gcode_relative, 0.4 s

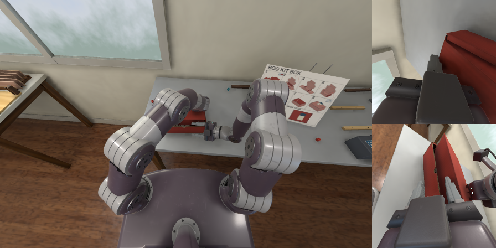R 388 -47 87, 37 84 -39, 71 1 70, 53. L 586 -48 86, 68 14 -72, -73 -1 -69, 0. Base. Head 0 57. Camera 10 0 719, 54 0 -84, 0 -100 0

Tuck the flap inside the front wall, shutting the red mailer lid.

T1 G91 G1 X-10.4 Y0.4 Z37.0 A0.0 B0.0 C-0.3 S42.1
T2 G91 G1 X0.3 Y0.0 Z-0.2
